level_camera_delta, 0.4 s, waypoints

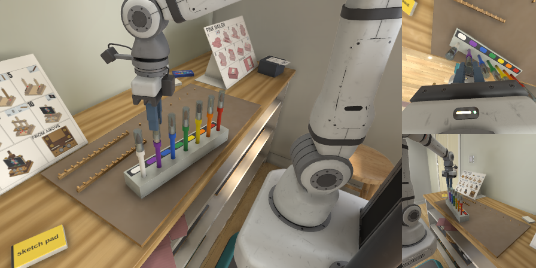R -91 302 451, 0 100 0, 13 0 99, 18. Base. Camera 502, 3 59 81, 100 -5 0

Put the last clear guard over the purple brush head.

R500514500500500500497 B500500500
